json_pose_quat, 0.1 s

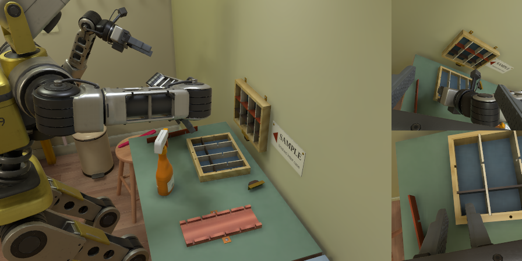R 488 -25 78, 46 -14 -87, -29 -96 0, 25. L 432 128 334, 66 -59 -46, -43 -80 41, 110. Base. Camera -51 -844 666, 48 70 -52, 81 -58 -3
{"right": {"position": [0.488, -0.025, 0.078], "rotation": [0.037, 0.958, -0.143, 0.247], "gripper": 0.025}, "left": {"position": [0.432, 0.128, 0.334], "rotation": [0.298, 0.847, -0.104, 0.428], "gripper": 0.110}, "base": [0.000, 0.000, 0.000]}

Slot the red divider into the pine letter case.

{"right": {"position": [0.483, 0.022, 0.072], "rotation": [0.032, 0.957, -0.122, 0.260]}, "left": {"position": [0.432, 0.128, 0.333]}}
